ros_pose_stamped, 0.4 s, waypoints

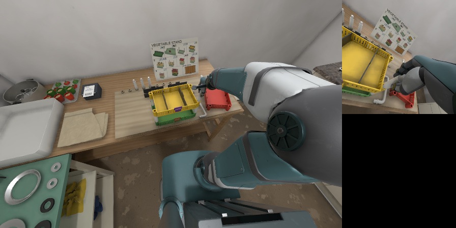R 462 -36 257, 0 0 -100, 99 -13 0, 14, tips 15 31 124, 24 61 125, 7 61 126. Base. Head -4 58. Camera 9 169 766, 53 -3 -84, -6 -100 0
pose: {position: {x: 0.4621, y: -0.0358, z: 0.2568}, orientation: {x: 0.750, y: 0.661, z: 0.000, w: 0.000}}
gripper: {position: 0.0143}
thumb: {thumb_x: 0.0152, thumb_y: 0.0314, thumb_z: 0.1243}
index: {index_x: 0.0237, index_y: 0.0608, index_z: 0.1250}
middle: {middle_x: 0.0067, middle_y: 0.0607, middle_z: 0.1257}
base: {forward: 0.0000, left: 0.0000, turn_left: 0.000}
head: {pan: -0.064, tilt: 1.006}

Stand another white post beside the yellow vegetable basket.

pose: {position: {x: 0.4626, y: -0.0360, z: 0.2436}, orientation: {x: 0.751, y: 0.661, z: 0.000, w: 0.000}}
gripper: {position: 0.0001}
thumb: {thumb_x: 0.0155, thumb_y: 0.0454, thumb_z: 0.1202}
index: {index_x: 0.0225, index_y: 0.0543, index_z: 0.1230}
middle: {middle_x: 0.0062, middle_y: 0.0529, middle_z: 0.1226}
base: {forward: -0.0001, left: 0.0000, turn_left: 0.000}
